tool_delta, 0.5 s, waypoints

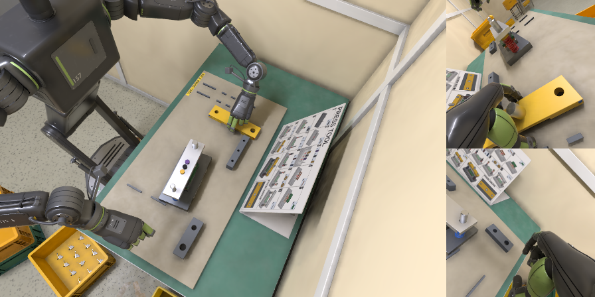R -191 790 152, 0 100 0, 96 0 -26, 26, tips 16 19 107, 17 75 108, 6 44 74, -10 40 66, -21 39 59. L 115 947 629, 0 100 0, 42 0 91, 69, tips 15 -5 124, 23 -89 125, 6 -89 125, -10 -40 66, -21 -39 60. Base. Camera 972, 6 88 46, 100 -7 0

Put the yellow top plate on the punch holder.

R500500500t500500500i500500500m500500500r500500499l500500499 L501495481500500508501t500500500i500500500m500500500r500500500l500500499
